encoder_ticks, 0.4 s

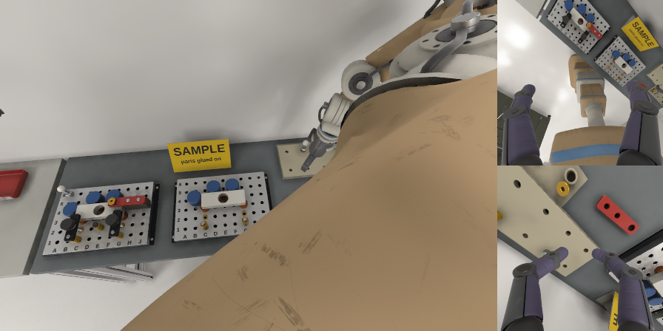R joints 57 89 -114 122 -32 -28 15, 157 -457 103, 8 0 -100, -5 100 0, 33, tips 0 -25 146, 0 25 147. L joints 147 -9 -136 74 -50 68 -95, 402 77 527, 0 0 -100, 0 -100 0, 126, tips 0 75 146, 0 -74 147. Torso joints 669. Base. Head -49 60. Camera 58 -54 722, 33 -37 -87, -75 -66 0
2697,3056,748,3432,1684,1725,2214,33,0,-25,146,0,25,147,3721,1941,506,2889,1477,2825,963,126,0,75,146,0,-74,147,669,0,0,2048,1493,2732

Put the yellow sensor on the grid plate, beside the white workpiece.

2652,3151,743,3234,1803,1923,2252,33,0,-25,146,0,25,147,3721,1940,505,2888,1477,2826,962,126,0,75,146,0,-74,147,669,0,0,2048,1493,2731
